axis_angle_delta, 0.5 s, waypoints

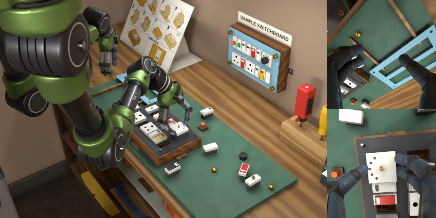R 511 21 88, 2 -33 -94, -100 -1 -2, 39, tips 0 -28 145, 12 28 146, -12 28 145. L 461 386 166, 0 0 -100, 73 69 0, 56, tips 0 37 146, 12 -36 146, -12 -36 147. Base. Camera -122 -948 1006, 41 69 -59, 84 -55 -6

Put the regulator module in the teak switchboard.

right position: 0.0 0.0 -0.5; rotation: 0.72 0.70 -0.06 0.7; gripper: 2.4; thumb: 0.0 2.3 -0.8; index: 0.0 -2.1 -0.6; middle: 0.0 -2.0 -0.6
left position: -0.1 0.0 0.0; gripper: 5.6; thumb: 0.0 0.0 -0.1; index: 0.0 0.0 0.0; middle: 0.0 0.0 0.0
base: 0.0 -0.1 0.0
